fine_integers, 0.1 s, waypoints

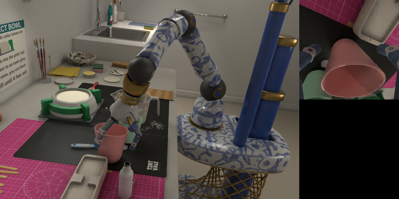R 420 374 85, 28 -2 -96, 96 -9 28, 116, tips 0 -66 147, 57 33 147, -57 33 146. Base. Camera 294 1059 549, 3 -91 -41, -99 -8 10
42033,37414,8543,21661,19684,2873,11574,0,-6590,14692,5693,3261,14656,-5733,3289,14624,0,0,0

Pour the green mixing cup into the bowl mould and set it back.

41626,37414,10215,21653,19677,2865,11620,0,-6581,14697,5689,3218,14627,-5761,3318,14618,-6,-10,0
